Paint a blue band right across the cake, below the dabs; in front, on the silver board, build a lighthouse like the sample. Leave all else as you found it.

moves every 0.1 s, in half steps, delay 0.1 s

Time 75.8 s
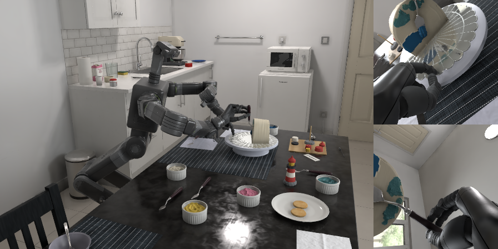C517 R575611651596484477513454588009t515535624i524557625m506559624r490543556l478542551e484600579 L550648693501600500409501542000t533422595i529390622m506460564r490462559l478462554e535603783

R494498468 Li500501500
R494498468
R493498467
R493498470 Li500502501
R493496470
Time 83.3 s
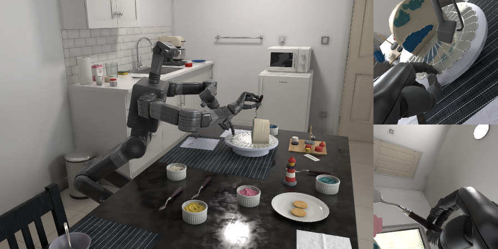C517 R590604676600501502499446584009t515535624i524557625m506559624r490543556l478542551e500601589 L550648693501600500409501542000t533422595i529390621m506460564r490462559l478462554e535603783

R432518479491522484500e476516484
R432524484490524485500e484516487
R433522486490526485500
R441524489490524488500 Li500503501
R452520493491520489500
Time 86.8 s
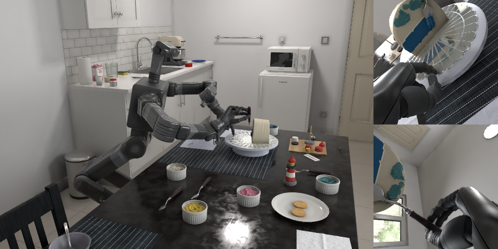C517 R574611643595481476513454588008t515534624i524557625m506558624r490543556l478542551e476605576 L550648693501600500409501542000t533422595i529390621m506460564r490462559l478462554e535603783

R493496470
R493496470
R494498471
R494498471
R490494472
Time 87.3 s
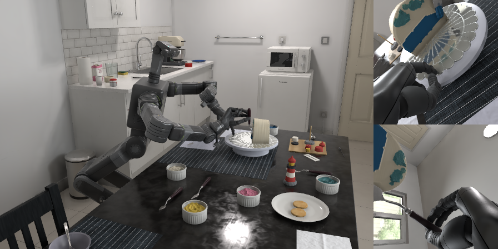C517 R573611635595481476513454588008t515534624i524557625m506558624r490543556l478542551e469605574 L550648693501600500409501542000t533422595i529390621m506460564r490462559l478462554e535603783

R481490474
R463480484
R449474486500502503500
R449482467498514510500
R459496443496526517500
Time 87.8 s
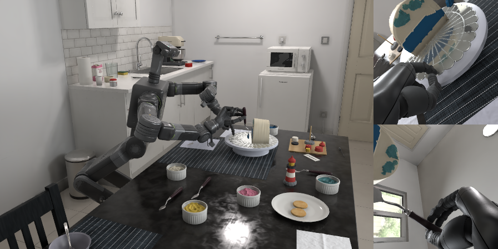C517 R564607628595484472518455588008t515534624i524557625m506558624r490543556l478542551e455603572 L550648693501600500409501542000t533422595i529390621m506460564r490462559l478462554e535603783

R471510425497536524500 Li499502502
R478518412500544528500
R478522403503548531500e450498503
R478526400506546532500e457502502 Li500504501
R474526399510546533500e460502505 Li500505501
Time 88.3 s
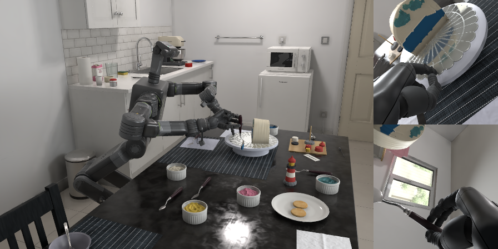C517 R557613604580506440558464573008t515534624i524557625m506558624r490543556l478542551e441601572 L550648693501600500409501542000t533422595i528390622m506460564r490462559l478462554e535603783

R470524397514546532500
R466526401517542530500t501515495m500496499 Li500501500
R465524406519538526500
R469520424517532520500
R476512447514522514500
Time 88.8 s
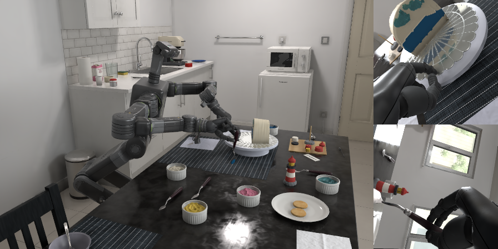C517 R548621579550532420586474543009t515534624i524557625m507559625r490543556l478542551e433600574 L550648693501600500409501542000t533422595i529390621m506460564r490462559l478462554e535603783

R486504475508512506500
hold
hold
hold
L502500506
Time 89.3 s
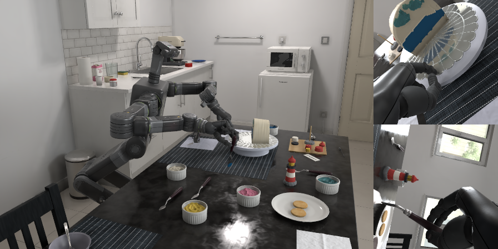C517 R547622575545537418589475538009t515534624i524557625m507559625r490543556l478542551e432600574 L550648693501600500409501542000t533422595i529390621m506460564r490462559l478462554e535603783

L510500512
L516500518501502502500
L520500520i500501500
L520500520
R498498501t503515495i498492497m499495498 L522500520500502503500
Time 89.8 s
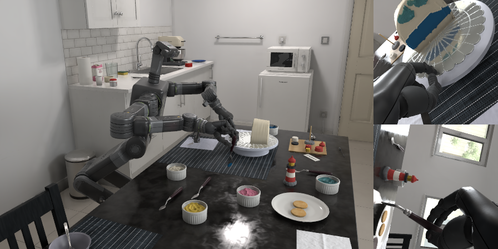C517 R547622575545537418589475538009t515534624i524557625m507559625r490543556l478542551e432600574 L554648696501600500410501543000t533422595i529390621m506460564r490462559l478462554e534603787

L521500519
L523500517
L523500515500502500500
L526500515
L526500515
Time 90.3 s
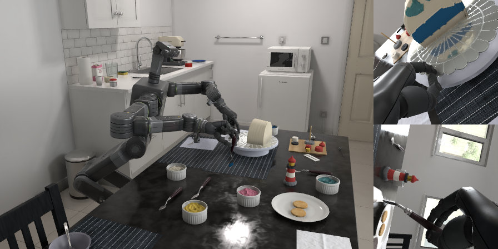C517 R547622575545537418589475538008t515534624i523557625m506559625r490543556l478542551e432600574 L560648700500600499411501545000t533422595i529390621m506460564r490462559l478462554e533604791

L524500513501502502500
L525500511
L526500509
L526500509500502500500i500501501
L526500506
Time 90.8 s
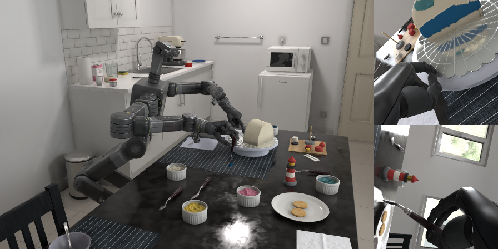C517 R547622575545537418589475538008t515534624i523557625m506559625r490543556l478542551e432600574 L567648702500600500411500546000t533422595i529390621m506460564r490462559l478462554e532604793

L528500505501502502500
L527500504501502502500i500502501
L525500502
L526502499500502500500
L526502499
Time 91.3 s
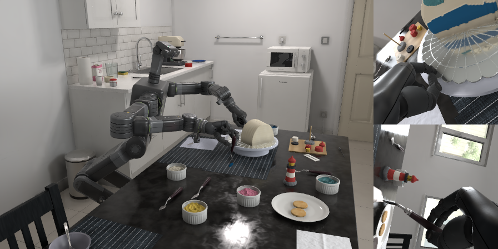C517 R547622575545537418589475538008t515534624i523557625m506559625r490543556l478542551e432600574 L573648703500600500412500547000t533422595i529390622m506460564r490462559l478462554e532604792

L526500499501502502500
L526500496501502502500
L527502495
L526502494500502500500
L523500493i500501500
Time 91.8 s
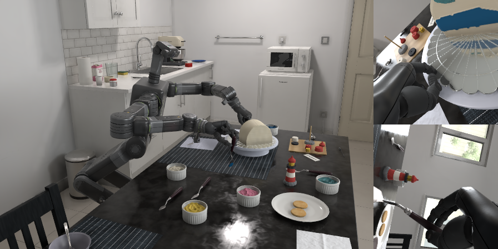C517 R547622575545537418589475538008t515534624i523557625m506559625r490543556l478542551e432600574 L581648702500600500413500549000t533422595i529389621m506460564r490462559l478462554e533605790

L523500491501502502500
L525500489501502502500i500502500
L524500488
L521500488500502500500i500503501
L520500486
